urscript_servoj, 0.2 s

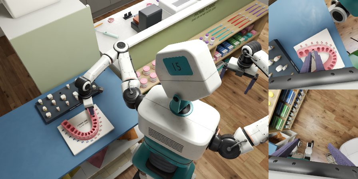R joints 131 35 -103 97 -56 97 -120, 412 -155 293, 0 0 -100, 0 -100 0, 128. L joints 101 41 76 136 80 88 141, -36 490 115, -1 1 -100, -65 -76 0, 14. Torso joints 387. Base. Camera -471 -140 1235, 50 35 -79, 54 -84 -4
servoj([2.2891, 0.6154, -1.7993, 1.6999, -0.9726, 1.6997, -2.0863]) # right
rq_move(0) # right
servoj([1.7608, 0.7219, 1.3278, 2.3781, 1.3940, 1.5418, 2.4588]) # left
rq_move(227) # left
set_torso([0.387])
set_base([0.000, 0.000, 0.0000])

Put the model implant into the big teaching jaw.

servoj([1.7634, 0.7302, 1.3425, 2.3679, 1.3953, 1.5374, 2.4630]) # left
rq_move(255) # left
